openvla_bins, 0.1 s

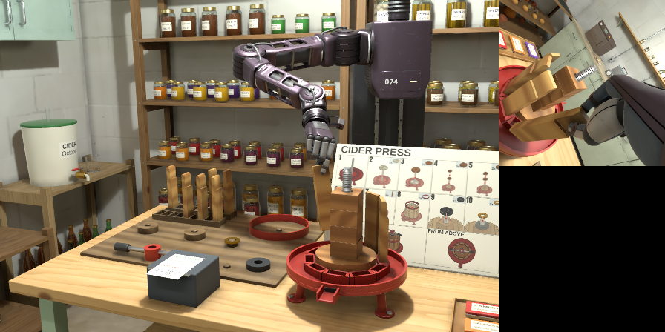R 163 9 1220, -14 99 -9, 20 -6 -98, 2, tips 13 28 104, 13 48 105, 6 38 53, -9 36 47, -18 35 43. Base. Camera 526, -2 -98 -22

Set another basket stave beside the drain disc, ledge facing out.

128 130 129 128 128 128 1 128 128 128 128 128 128 128 128 128 128 128 128 128 128 128 128 128 128
